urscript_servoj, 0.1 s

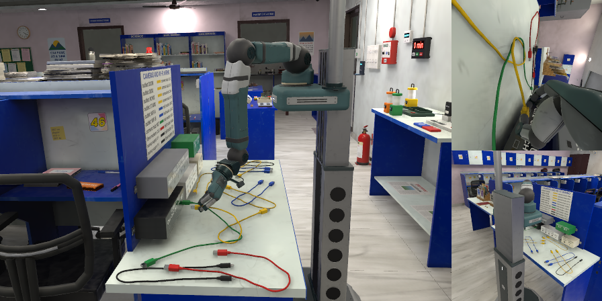R joints -51 79 103 -60 -62, 427 413 57, 75 8 -66, -10 100 1, 4, tips 19 33 106, 20 58 108, 6 46 62. Torso joints 849. Base. Camera 236 1567 546, 8 -97 -24, -100 -7 -3
servoj([-0.8848, 1.3804, 1.7894, -1.0534, -1.0828])
rq_move(245)
set_thumb([0.019, 0.033, 0.106])
set_index([0.020, 0.058, 0.108])
set_middle([0.006, 0.046, 0.062])
set_torso([0.849])
set_base([0.000, 0.000, 0.0000])

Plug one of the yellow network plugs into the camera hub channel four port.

servoj([-0.8628, 1.4006, 1.7692, -1.0679, -1.0623])
rq_move(255)
set_thumb([0.020, 0.041, 0.103])
set_index([0.020, 0.050, 0.103])
